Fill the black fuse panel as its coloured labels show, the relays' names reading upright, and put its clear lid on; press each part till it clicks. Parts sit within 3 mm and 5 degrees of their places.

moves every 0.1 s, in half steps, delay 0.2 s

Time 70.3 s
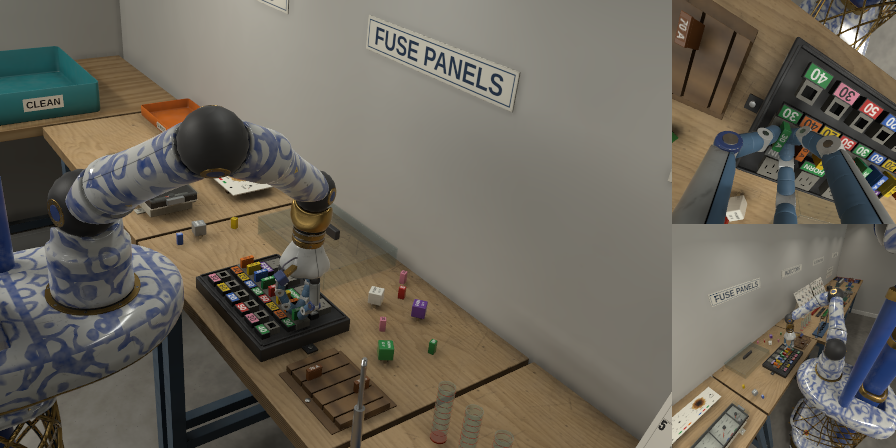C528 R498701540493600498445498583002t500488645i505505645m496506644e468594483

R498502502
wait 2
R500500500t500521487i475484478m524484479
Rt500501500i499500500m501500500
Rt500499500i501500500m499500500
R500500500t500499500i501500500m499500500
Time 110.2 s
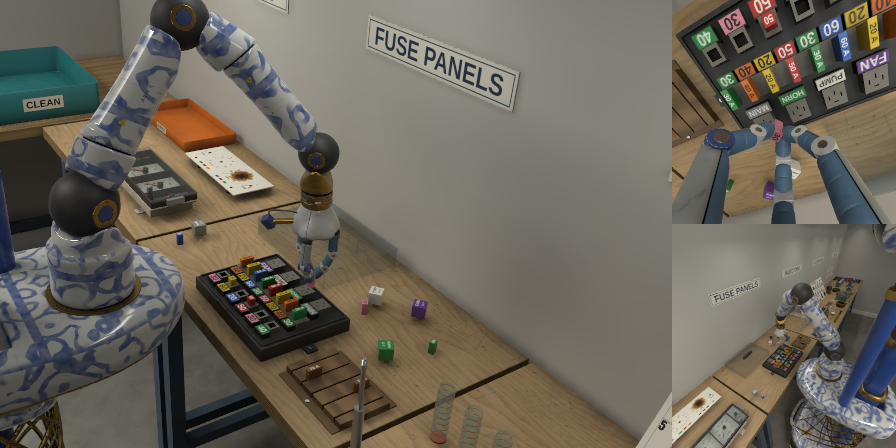C528 R502691556501600500539500592005t500480646i505502647m495502647e444573558

R432510449498556502500
R440518454498550502500
R460524468500536502500
R478528483500520502500
R491520493498508502500
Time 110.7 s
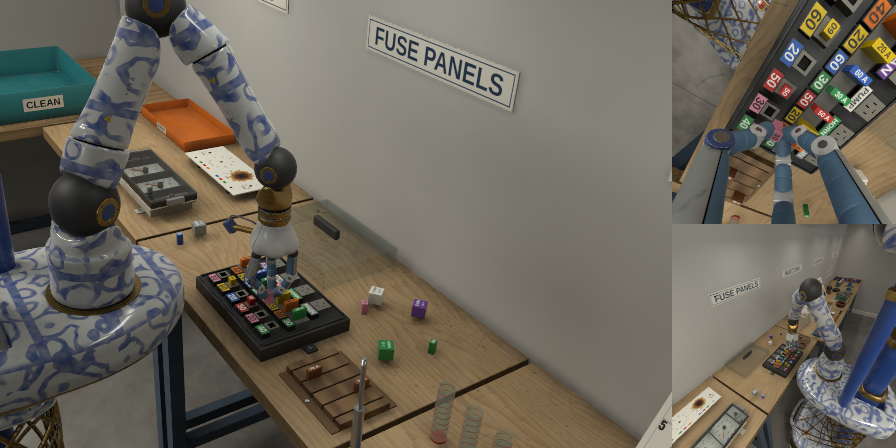C528 R484694543500600500579500561005t500480646i505502647m495502647e435567553

hold
R500500500500500500500
hold
hold
R500500502502506500500
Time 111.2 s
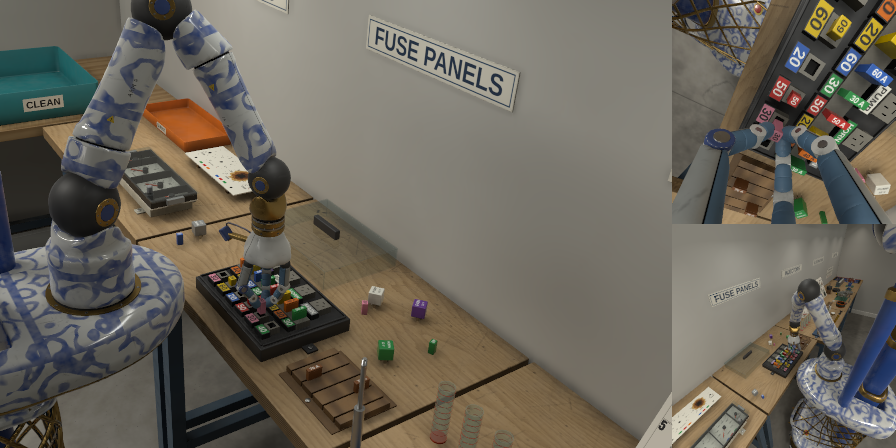C528 R482697541499600500583501556005t500480646i505502647m495502647e437568554

R500502502504510499500
R500506500
R500508500
R502512500500502500500
R500512500
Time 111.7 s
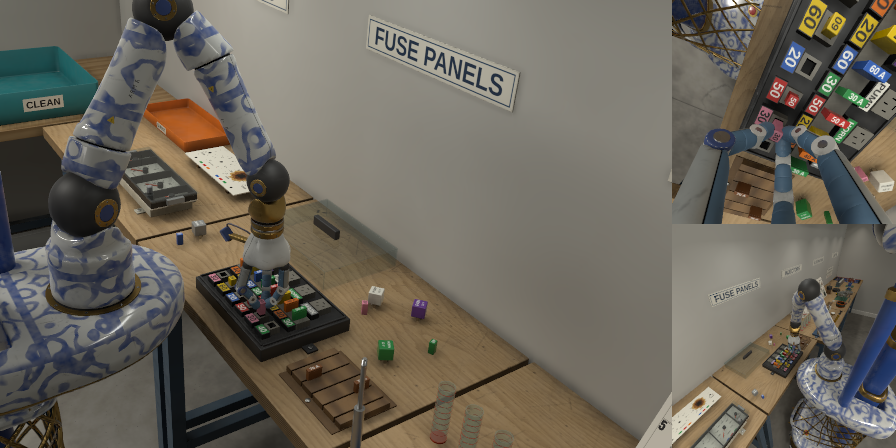C528 R482698542500600502585499552005t500480646i505502647m495502647e438568553

R500508500
hold
hold
R500508500t500523488i468483472m532483472
R500514500t500528484i464480464m536480464
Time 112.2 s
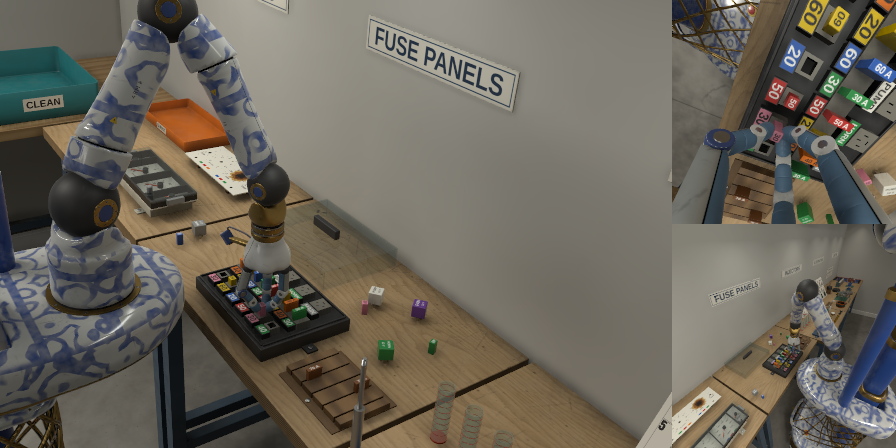C528 R482700542500600501586499551005t500480646i505502647m495502647e440569554

Rt500528483i463480462m537480462e509508509
hold
R500508502
hold
Rt500510494i476487480m523487481
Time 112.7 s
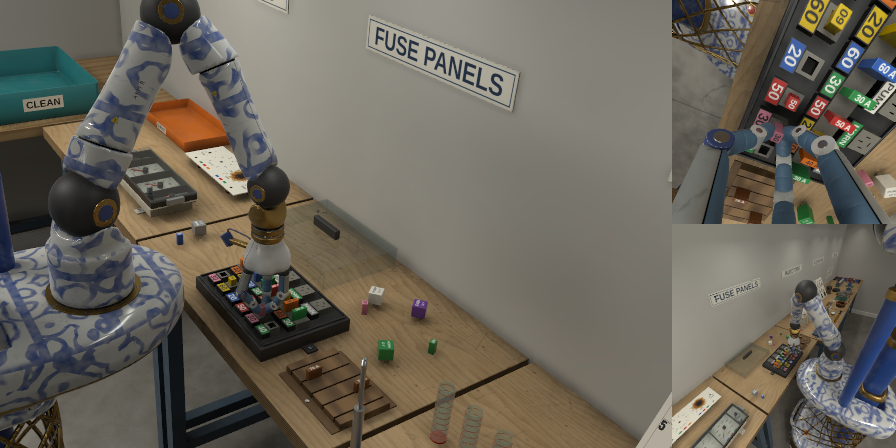C528 R482701542500600501586499551004t500481645i505502647m496502647e441570555

Rt500488500i502502500m497502500
Rt500484500
Rt500483500i501503500
Rt500496501
Rt500505501
Rt500508502
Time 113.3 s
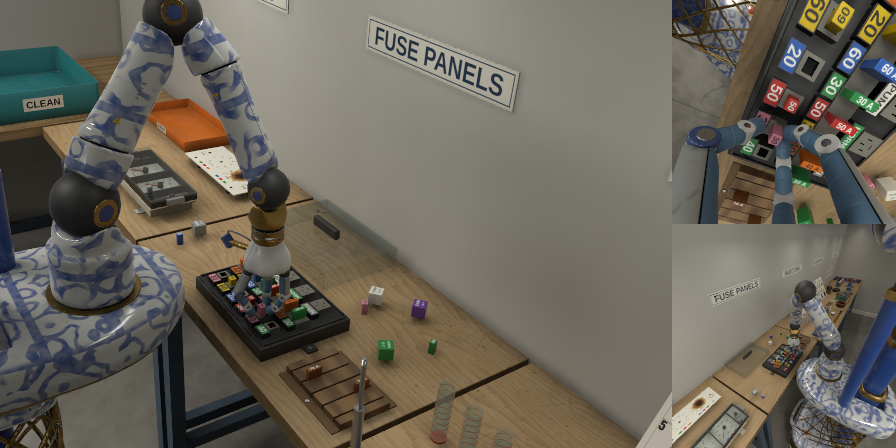C528 R482702542500600501586499551020t500464645i507504647m492504647e441570555

hold
hold
hold
hold
R502486500
R502474500500498500500
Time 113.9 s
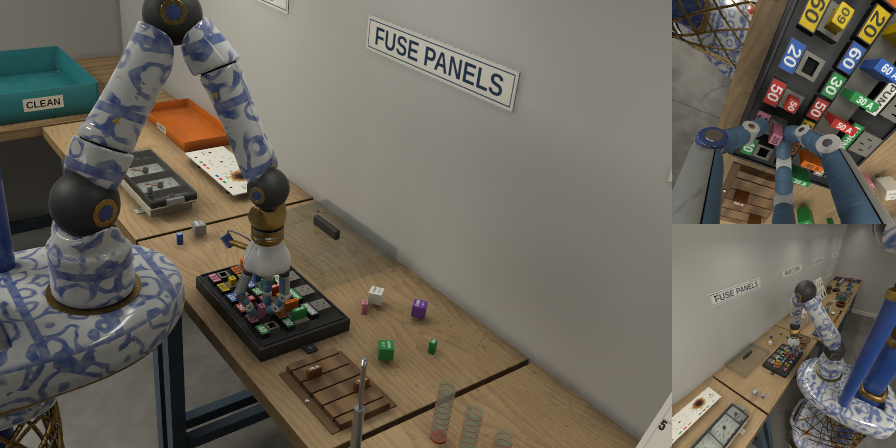C528 R482702542500600501586499551015t500471647i507504647m492504647e441570555

R496472497500496500500
R493478495498494502500
R485488490498494502500
R483498490498494502500
R487510490
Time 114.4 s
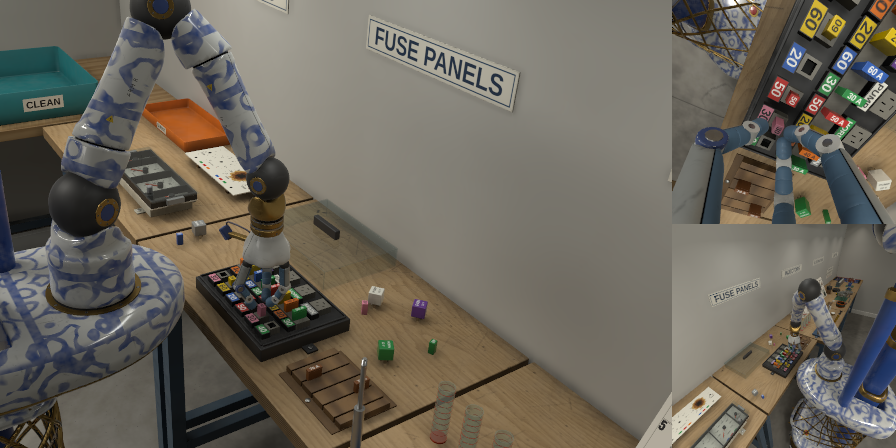C528 R481696541500600501584500554015t500471647i507504647m492504647e436567552

R495518495
R500522500
R500526502i501502501m500501501
R500522500i502504502m500503502
R498516500i503506504m499505504
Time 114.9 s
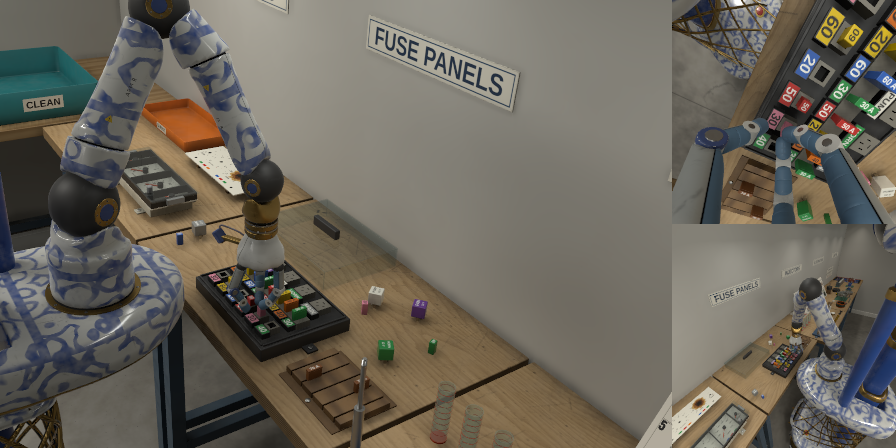C528 R479698539499600500583500556012t500471647i506502645m494503645e438567553

Ri503508505m498506504
Ri502509504m498506504
R500516502i500505502m500505502
R500506502i500506502m499506502
R504494503m497506503
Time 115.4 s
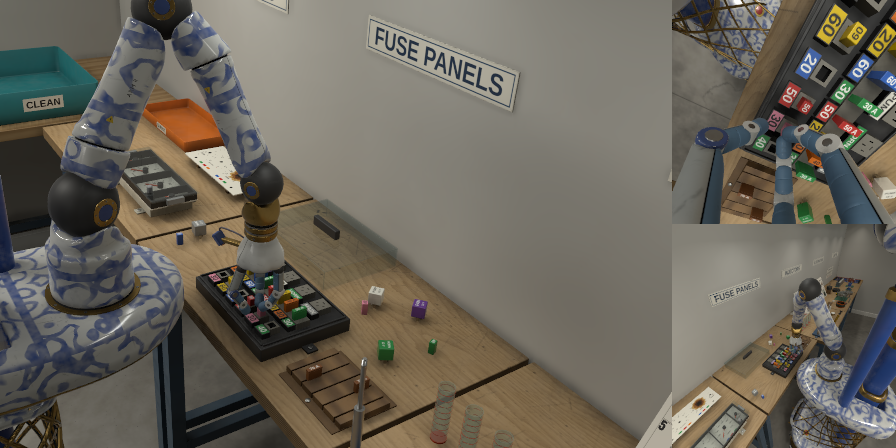C528 R479698539500600500583500556012t500471647i506503646m494503646e438567552

R518484500500506500500i501503502m497506503
R539478495500516500500i500499500m498503501
R570482491500528500500i500497499
R596488491500536500500e548538537
R608492490500540500500
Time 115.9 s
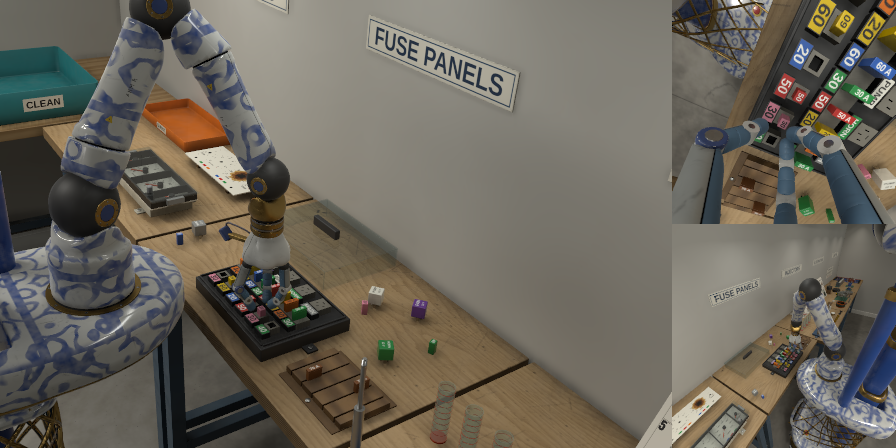C528 R485695539499600500587501549018t500471647i508506648m491509649e439569554

R608494488500542498500
R607498488500542498500i500499500
R608500488500542498500
R608500488500542498500
R608500488500542498500
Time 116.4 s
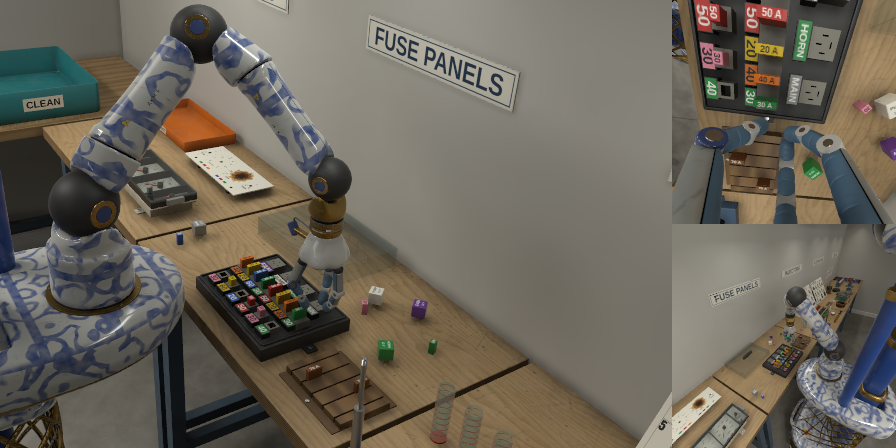C528 R514693536499600500599501513018t500471647i507504647m491510649e457583562

R608502488500540498500e565570497
R610506488500542498500e568578487
R608510488501542496500e568578473
R607514488501540496500e566580460
R600526489501538496500
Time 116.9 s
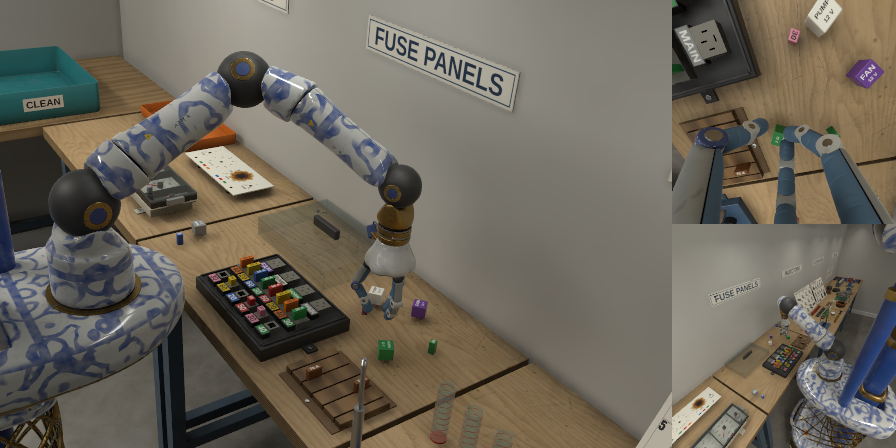C528 R541694533498600500597502477018t500471647i507504647m491510649e472599561

R586538489500534498500
R557540493503524496500
R529538496503512496500
R510522499
R504508501
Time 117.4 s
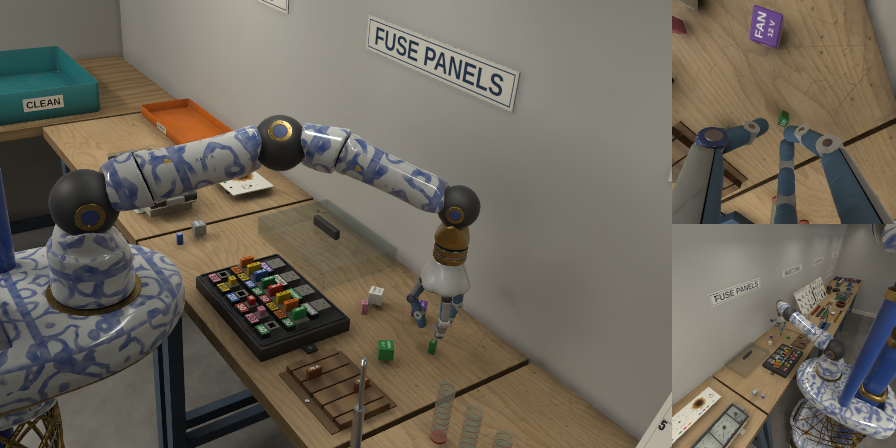C528 R564702531498600500585501448018t500471647i507504647m491510649e487621548

hold
hold
Rm501498500
Rm502496499
Rm502495498
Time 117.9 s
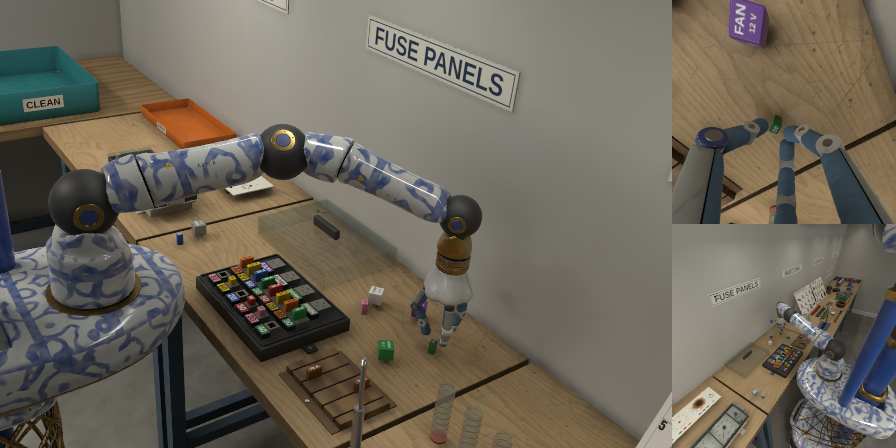C528 R565705531500600500584500446018t500471647i507504647m491510649e488624547

hold
hold
hold
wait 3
R500510498500498500500
R500518498500494500500
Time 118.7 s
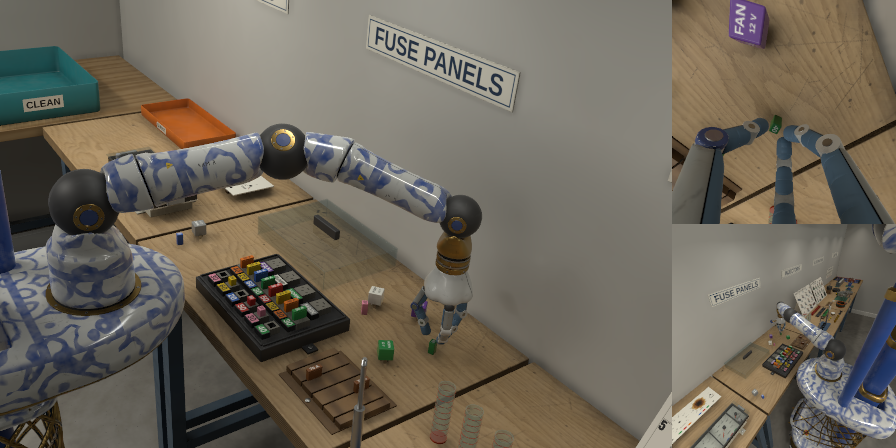C528 R565705531500600500584500446015t500471647i507504647m493505647e488624547

R501520496500494500500
R501516496500494500500
R500508498
R500502500
hold
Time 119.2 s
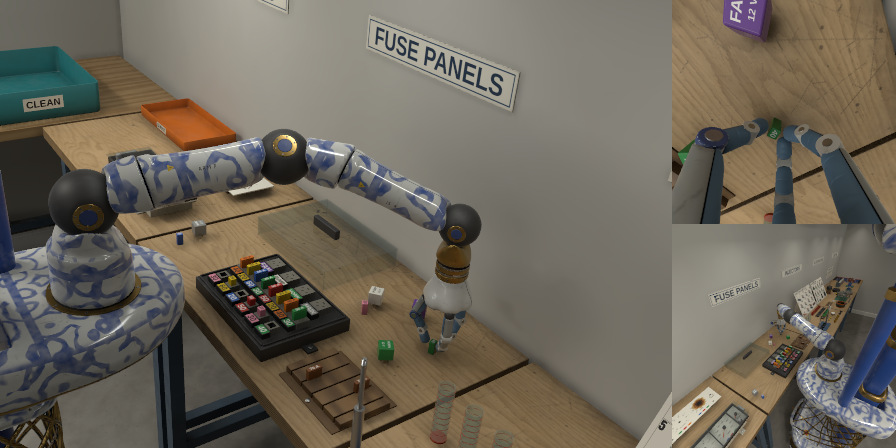C528 R566709530500600500587500450015t500471647i507504647m493505647e489626546

hold
R498500502500502500500t500506500i496498500m504497500
R496500503500504500500
Rt500506500
Rt500506500
Rt500505498i491496495m509496495
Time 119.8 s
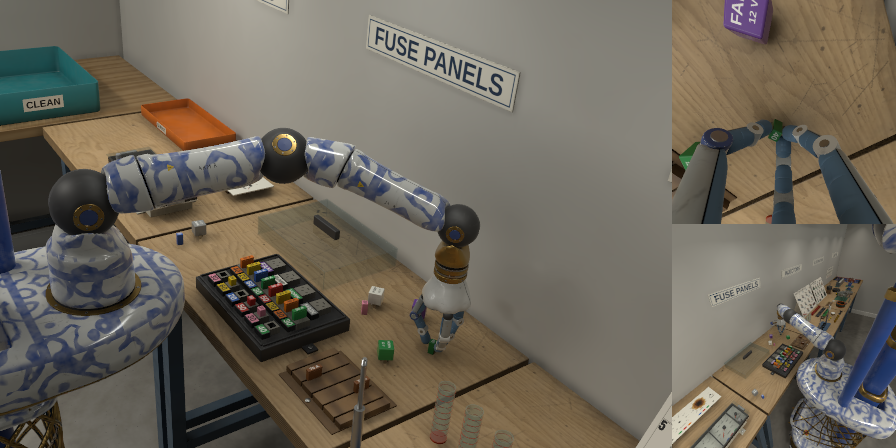C528 R565709531500600500586500449009t500477647i507503648m493503648e488625547

Rt500513494i481490487m519490487
Rt500520489i473485478m527485478
Rt500520489i472485476m528484476
Rt500520490i471485477m528484477
R498496500
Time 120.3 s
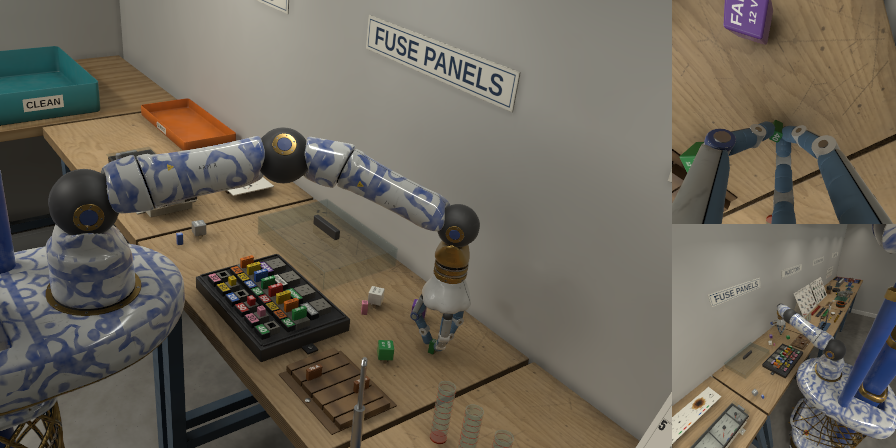C528 R565709531500600500586500449005t500480646i505502647m495502647e488625547

R496478499500498500500
R490458501500494500500
R466442501500484500500
R439438504498472500500e455420549
R417448503498464500500e443414553
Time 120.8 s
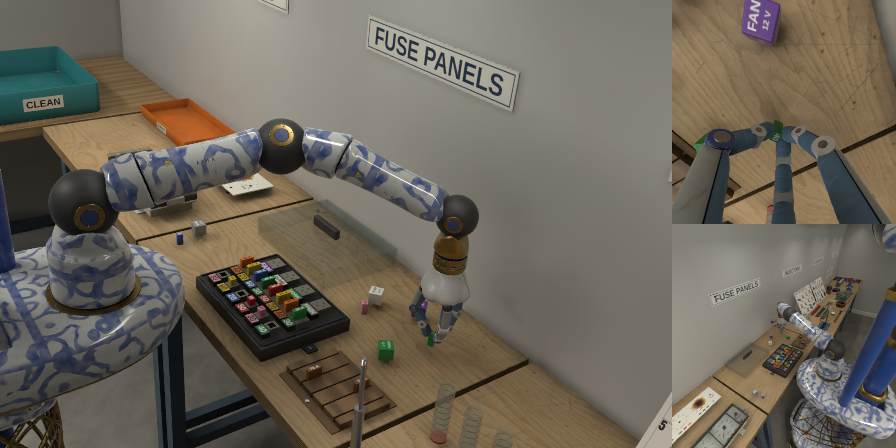C528 R562701531500600500589500454005t500480646i505502647m495502647e485617550

R402464505500460502500
R397478504500458502500
R395488504498458502500
R395494504497456504500
R397496504499456504500
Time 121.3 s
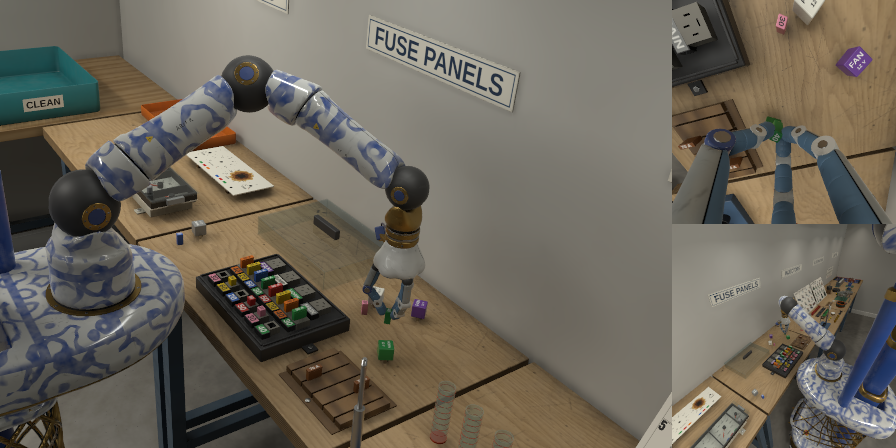C528 R536692532501600500599499489005t500480646i505502647m495502647e468594560

R397500504500458502500e439442500
R394502506500456502500e438444498
R397502504498456502500
R397504502497456504500
R401508503499460504500
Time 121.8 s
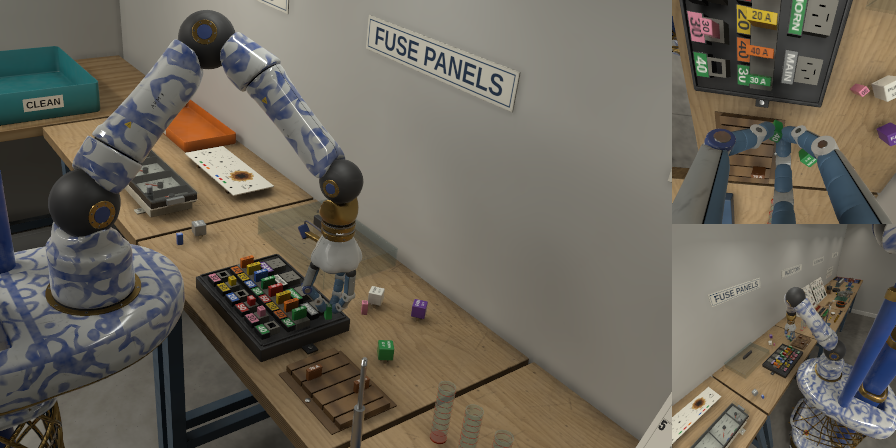C528 R511692533501600500597499525005t500480646i505502647m495502647e455580559

R411512504500464502500
R435518503500472502500
R464522501500484502500
R484516500
hold
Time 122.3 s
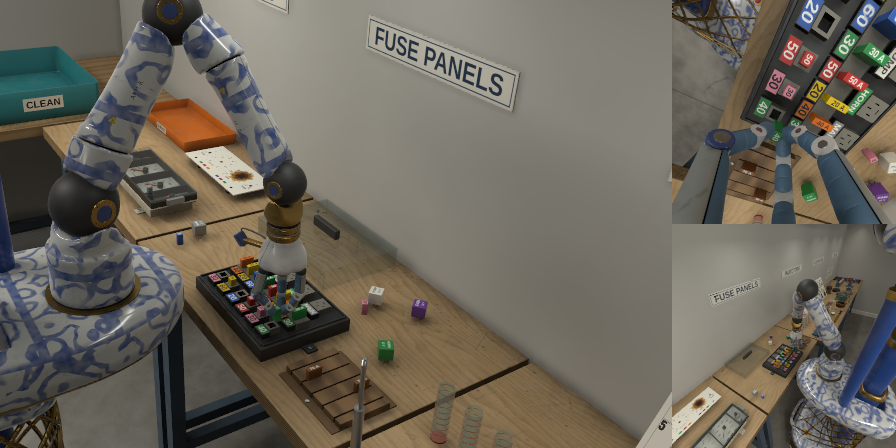C528 R489696533500600500584500555005t500480646i505502647m495502647e442569552

hold
hold
R500502500502502498500
R500504500506504497500
R500506500
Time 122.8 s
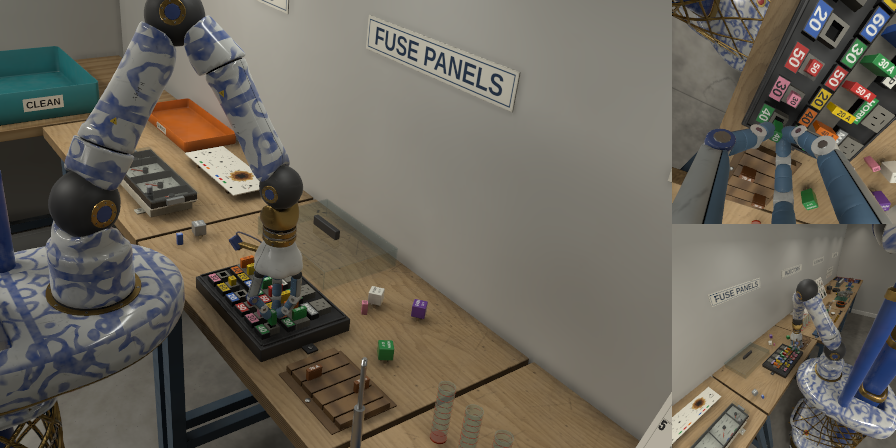C528 R488697533499600500583500556005t500480646i505502647m495502647e443569552

R500508500
R500512502
R500512500
R500508500
hold
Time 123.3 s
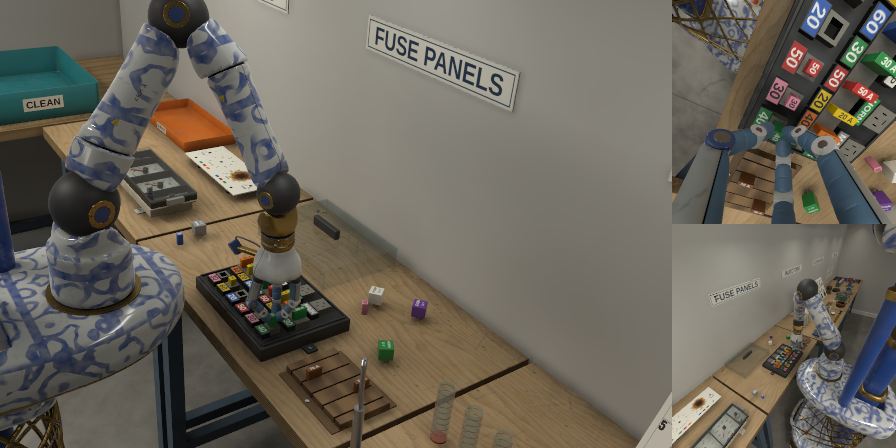C528 R488700533501600503584498554005t500480646i505502647m495502647e445570550

hold
hold
R500508500t500527485i465481466m535481466
R500512500t500528483i463480463m537480463
Rt500529483i463480462
R500508500t500528483m537479462
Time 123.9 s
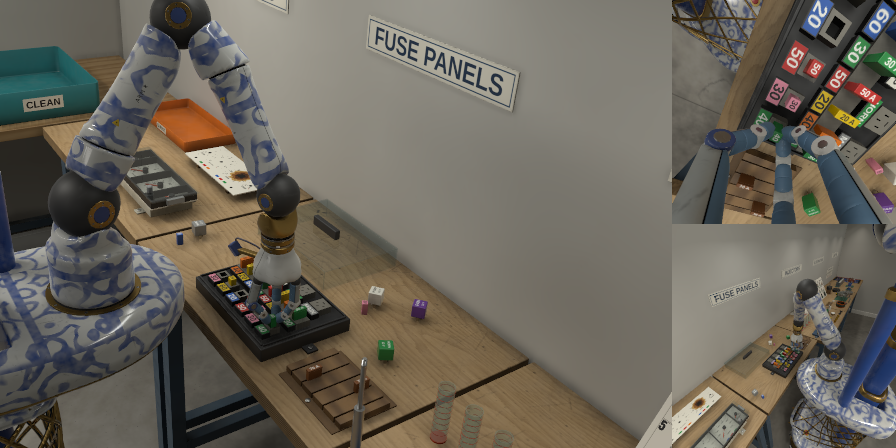C528 R488700534501600503584498554004t500480646i505502647m495502647e446570550

hold
hold
Rt500493499i494497495m505497496
Rt500485499i502502500m498502500
Rt500485499
Rt500488500i501502500
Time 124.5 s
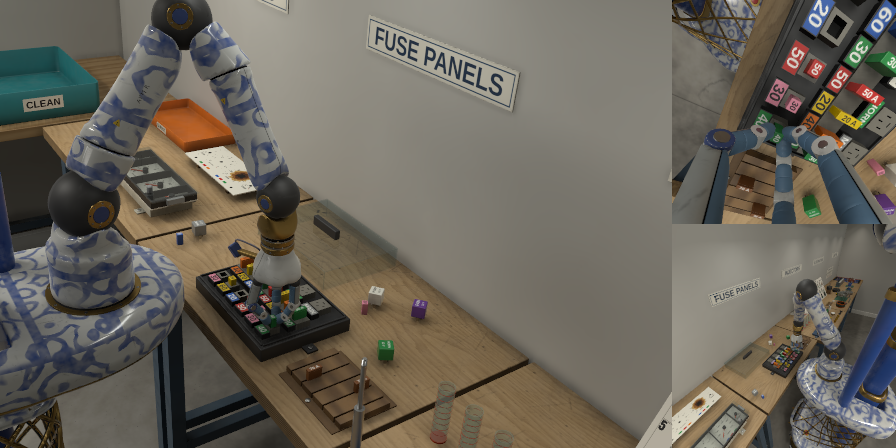C528 R488701534501600503584498554007t500477644i506502647m495502647e446571551

Rt500500502
Rt500506502
Rt500507502
hold
hold
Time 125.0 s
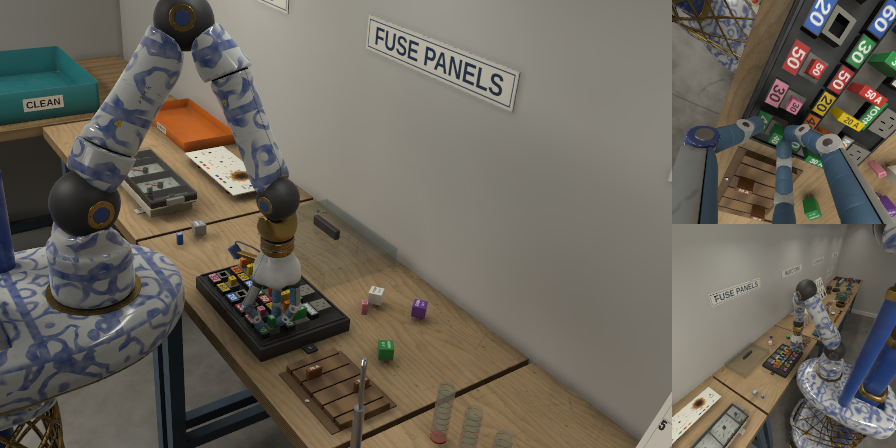C528 R487702533501600503584498554016t500469646i508504647m493504647e447571550

hold
hold
R502486500
R502474500
R498472498498498502500
R493478495496498501500
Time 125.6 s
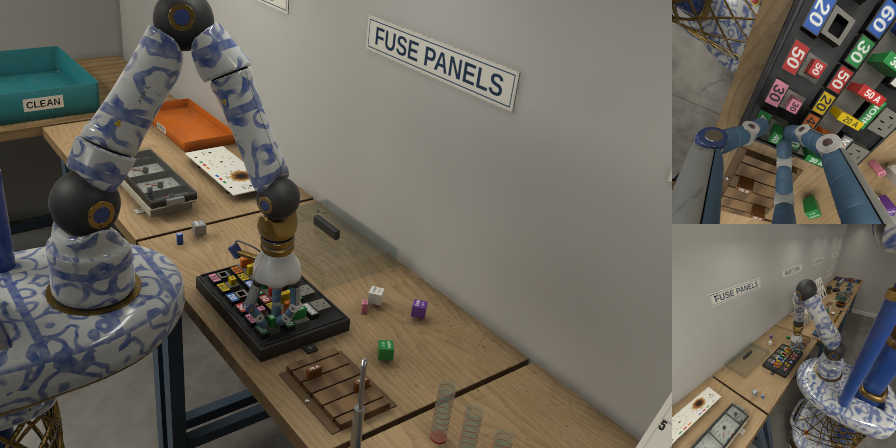C528 R488700534501600503584498554014t500472647i508504647m493504647e444569550

R487486490496498501500
R483498488496496503500
R489510492e503506510
R496518497
R498522500
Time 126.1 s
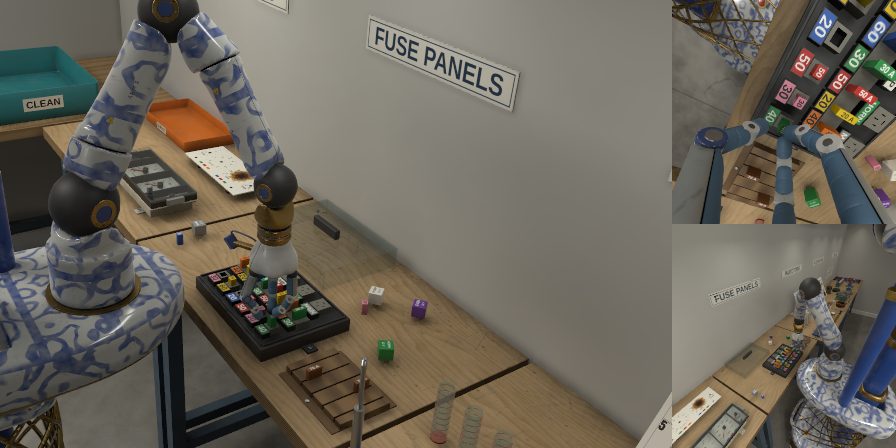C528 R485696531499600500583501556014t500472647i508504647m493504647e441568551

R498526500m499500500
R500520500i500503501m498501501
Rm497503503
Rm496504504
Ri500503502m496505504
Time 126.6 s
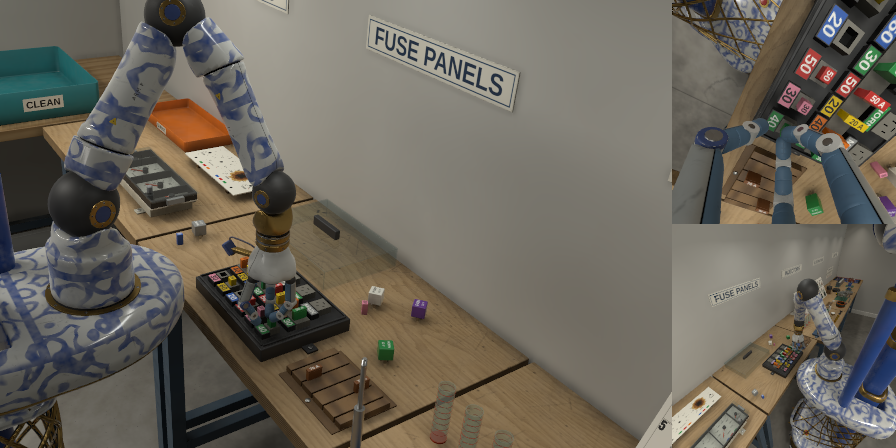C528 R485699531499600500583500556012t500472647i506502645m494503645e443569551

R498514500m497504503
R500504500i500501500m499501501
R502492500t500499500i501500500m499500500
R513482506500498500500t500498500i502500500m498500500
R529476512500492500500t500493500i511507500m489506500
R556480521500484500500t500488500i519512501m481512501
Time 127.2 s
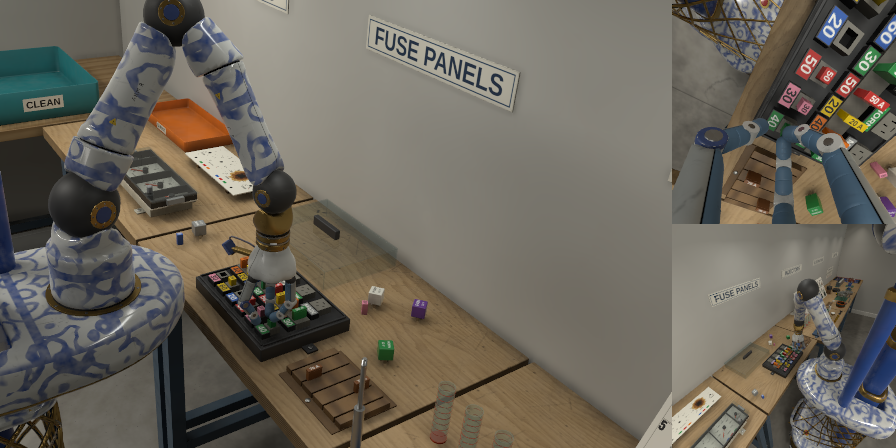C528 R485697531499600500583501556014t500471647i508503645m493503646e442569551

R579486529500478500500i518512501m481512501
R590494534500476500500t500496500i512508501e541534528
R594498537500476498500t500501500e547538526
R594500537500474498500t500503500i503502500e548540520
R596500535502474498500t500504500e550542515
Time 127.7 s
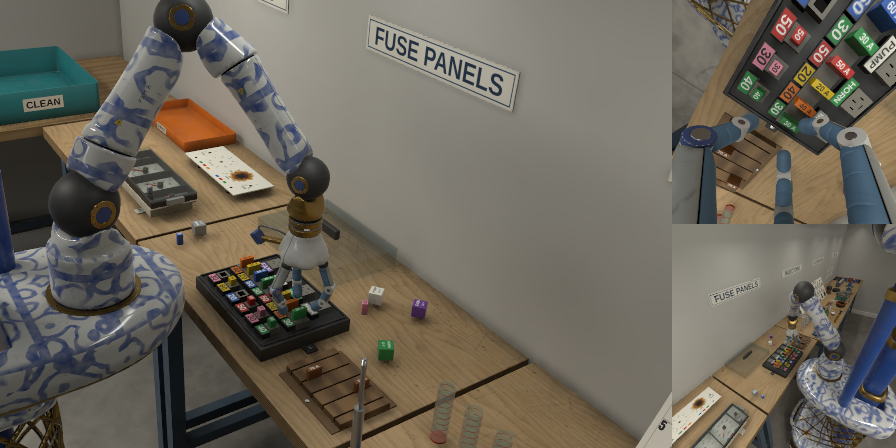C528 R504694539499600499572501570052t500460647i527515646m473515646e450576557

R596500535502474498500t500504500
R594500535500474498500t500504500
R596502535501474496500t500503500
R594504535503476496500
R596508535502474498500
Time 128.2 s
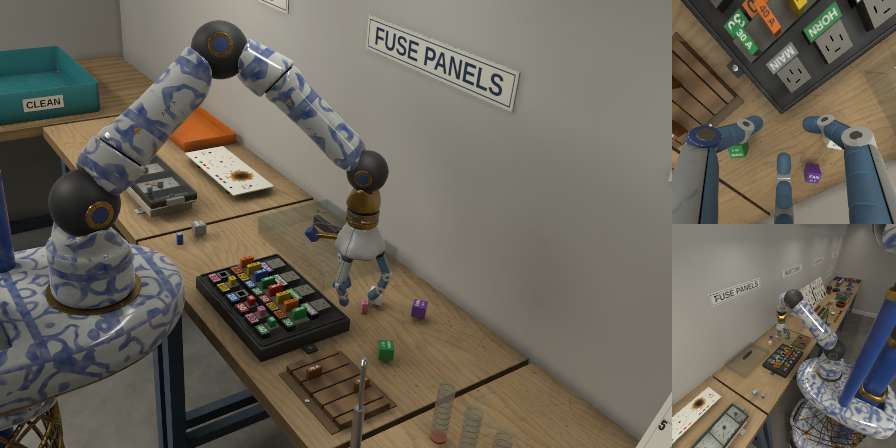C528 R527694547499600499555502584051t500465647i529516646m472516646e461586560

R594510535502474498500e557576495
R587518532500478498500e554580491
R575524528501480496500e548576484
R552530517503486496500
R527530510502492498500
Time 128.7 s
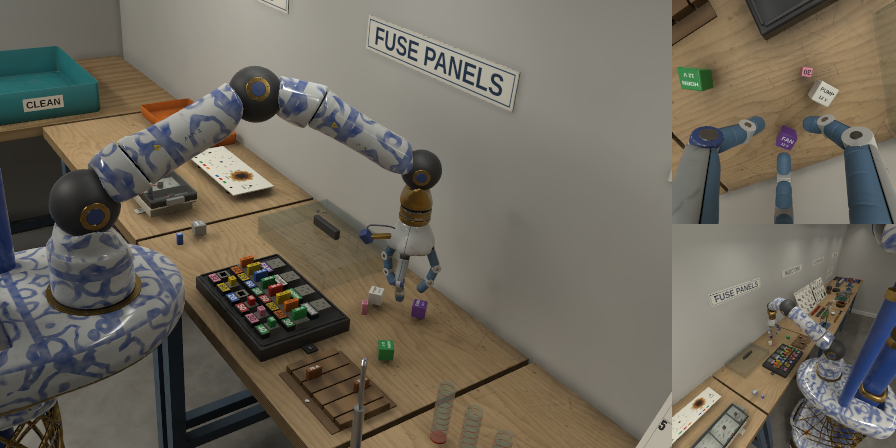C528 R552696557499600499534501594050t500467647i529516646m472516646e476605558

R510518503
hold
hold
hold
R500512498
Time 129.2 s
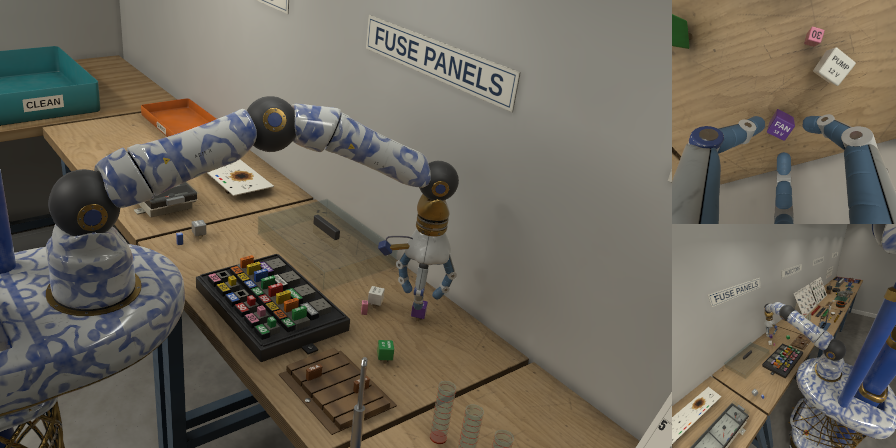C528 R559702560499600500527500596050t500467647i529516646m472516646e482614556

R501524496
R501526496500502500500
R500520498
hold
hold
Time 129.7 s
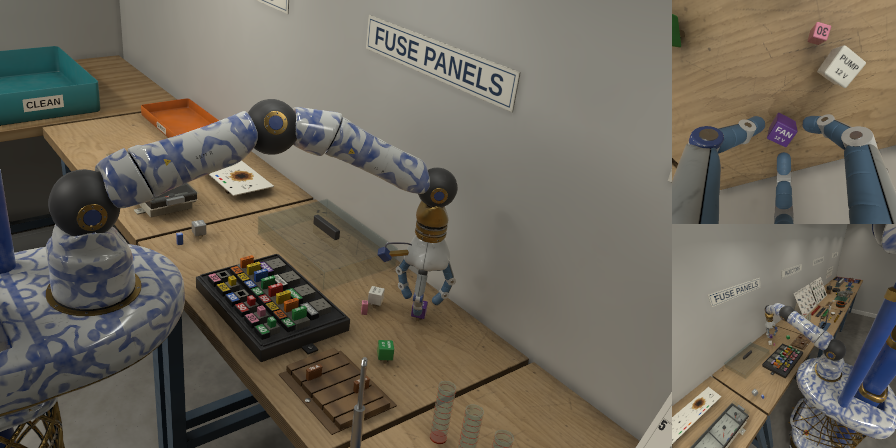C528 R559706559500600500528500596050t500467647i529516646m472516646e483617556

hold
Rt500503500i498499500m502499500
Rt500505500i496498500m504498500
Rt500505500
Rt500505500i496498500m504498500
Rt500505500i496498500m504498500
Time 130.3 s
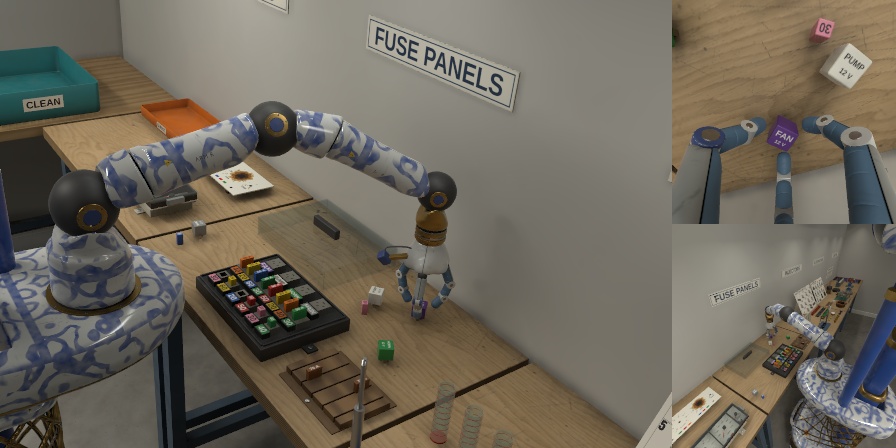C528 R559707559500600500528500596046t500470647i527515646m473515646e483617556

Rt500505500i496498500m504498500
Rt500505500i496498500m504498500
Rt500505500i496498500m504498500
Rt500501500i496498500m504497500
Rt500504498i495497498m505497498
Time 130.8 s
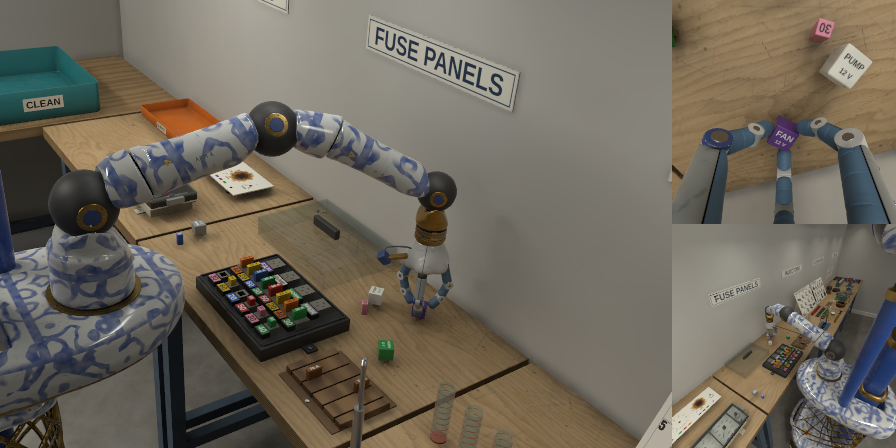C528 R559707559500600500528500596033t500477647i522512646m479512647e483617556

Rt500511495i486492493m514492493
Rt500518491i478487487m522488487
R500496500t500518491i477487486m523487486
R498478500500504500500
R490456503500512500500
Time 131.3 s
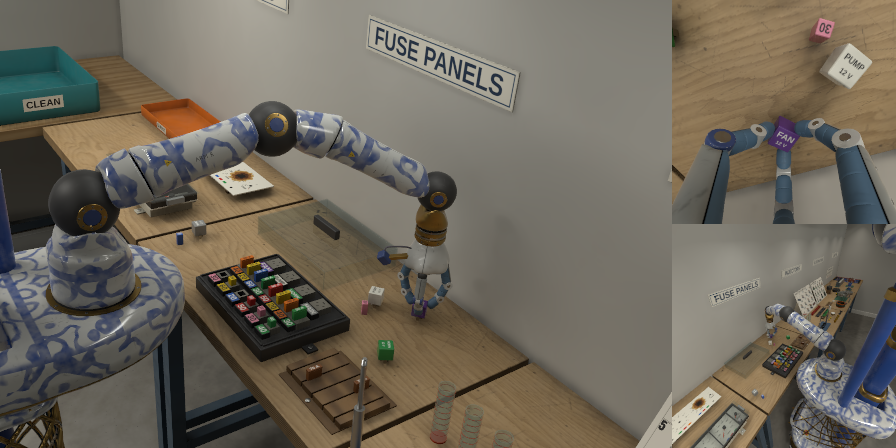C528 R559707559500600500528500596027t500480646i520511646m481511646e483617556

R468442512500530500500
R447442521500546500500
R432452525500558500500e441436547
R426466528500564502500
R425478530500566502500
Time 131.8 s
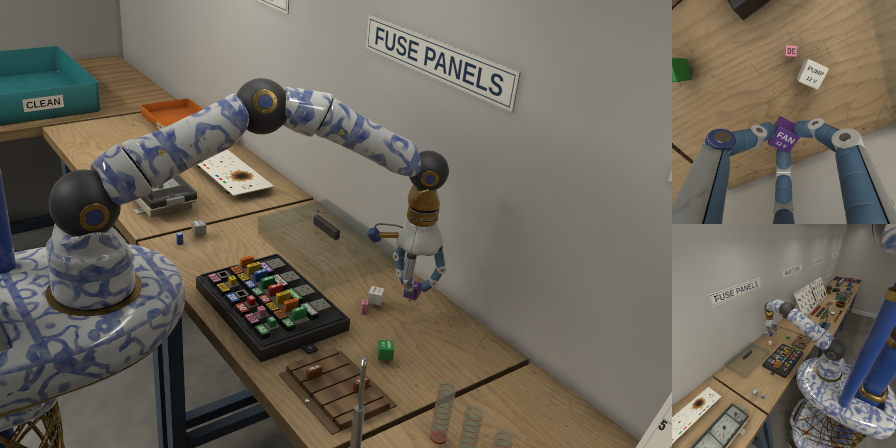C528 R551695562501600500552499585026t500481645i519511645m481510646e472602562

R423486530500566502500
R424490528500566502500
R422494528500566502500
R423498530500566502500
R423498530500566502500i478488487m523489487e437484536
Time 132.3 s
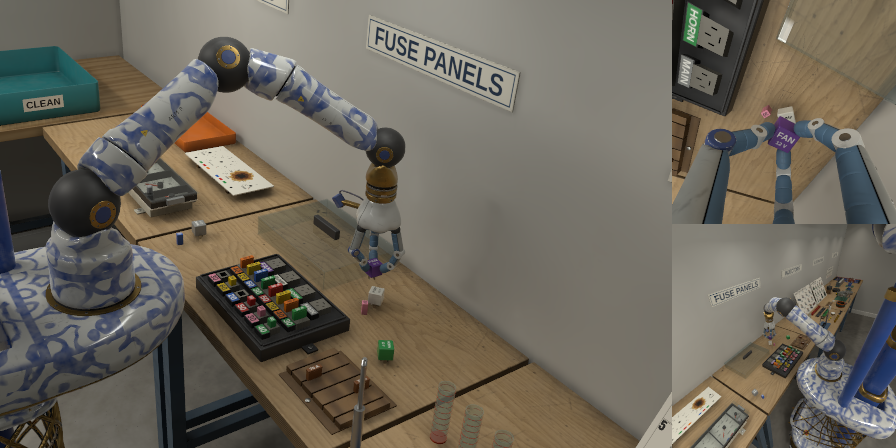C528 R533690569501600500589499545026t500481645i519511645m481510646e459593570

R423498530500566502500e435488536
R423500530500566502500e436488530
R426500528500564502500e436488526
R424500528500566502500e432490523
R424502528500566502500e433494521
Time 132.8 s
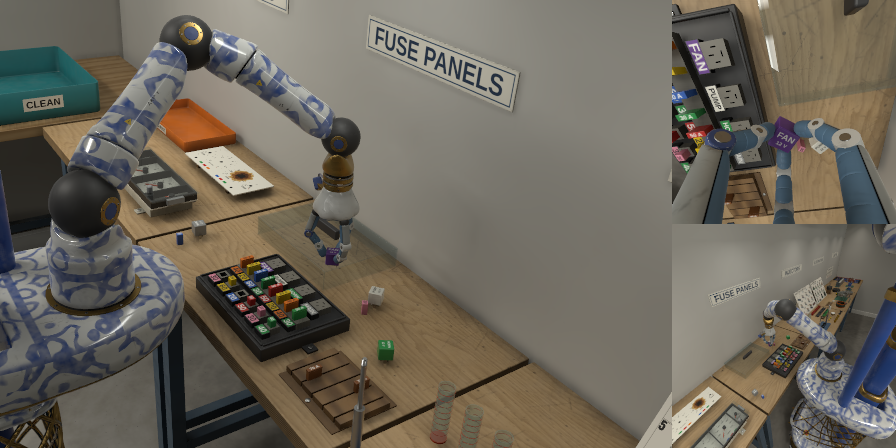C528 R510690577500600500598500479026t500481645i519511645m481511646e437586580

R426502528500564502500e431498521
R430506527500562502500
R434512526500558502500
R453520518500542500500i477489487
R472524510500524500500
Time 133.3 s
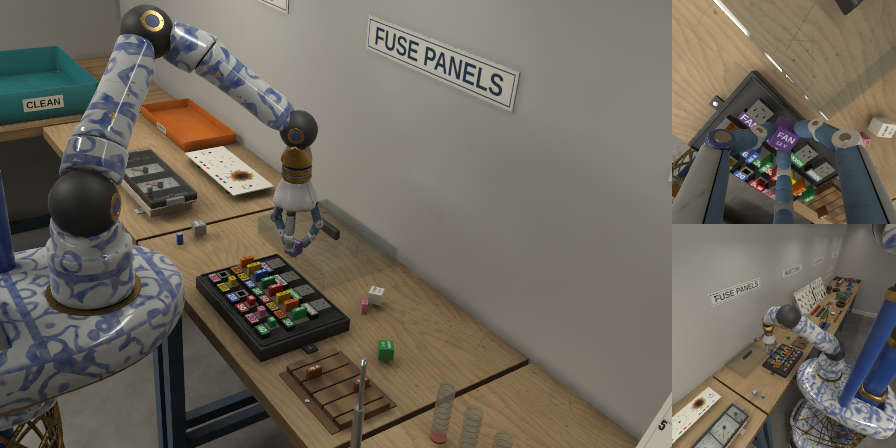C528 R490691585500600500569500427026t500481645i519511645m481511646e419586585

R487516504500510502500
hold
hold
hold
R502502500
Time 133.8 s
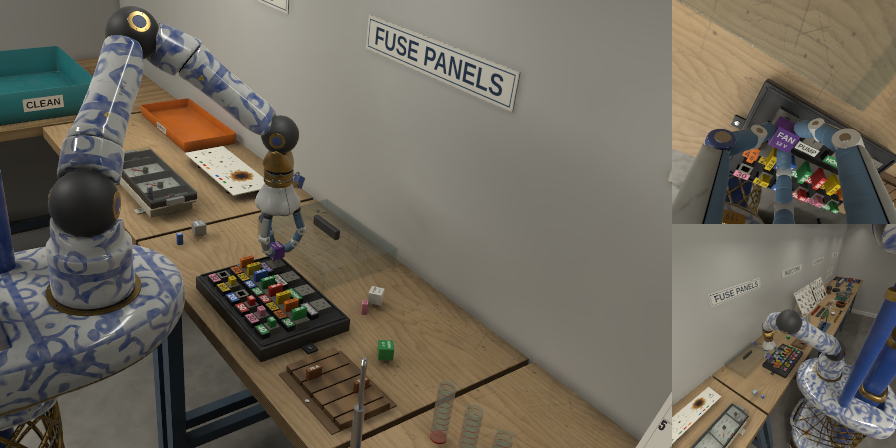C528 R484695587499600500556500417026t500481645i519511645m481511646e417587586

R502506500498502500500
R500512500
R500514500
R500508498
R500504500
hold
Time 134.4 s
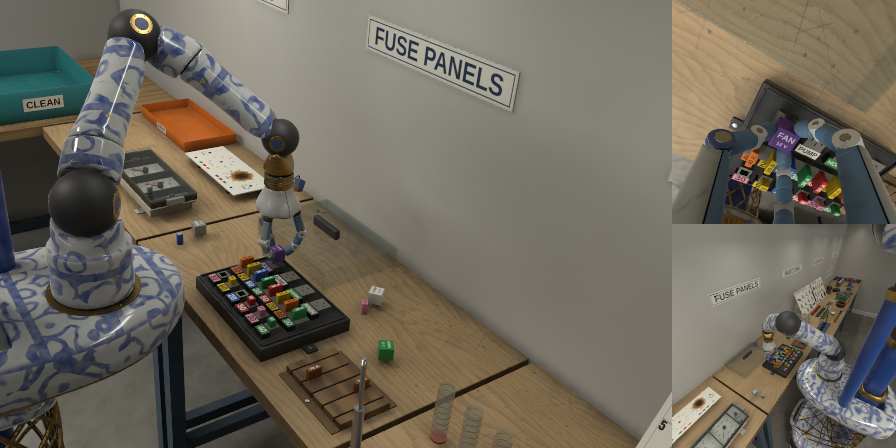C528 R484697587499600499555499417026t500482645i519511645m481510645e417589588

Rt500515493m524490487
R500504500i476487486m525490486
R500510500t500516492i475487485m526489485
R500514500t500517492
R500514500m526490485
hold
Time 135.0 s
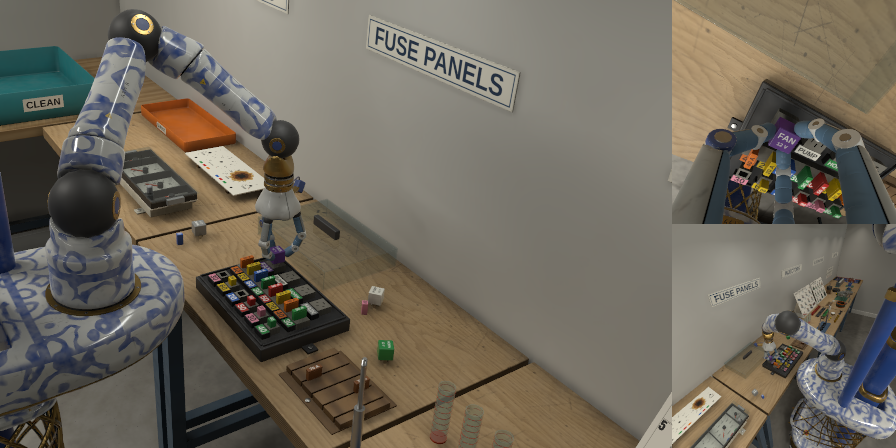C528 R484698587500600499555499417025t500482645i519511645m481510645e418589588

Rt500516492
hold
Rt500512495i480489490m520492490
R500508500t500504498i493496497m507497497
R500506502t500499500i500500501m500500501
R500504500t500499500i501501500m499500500
R500502500t500498500i501501500m499501500
R500498500t500497500i501502499m499501499
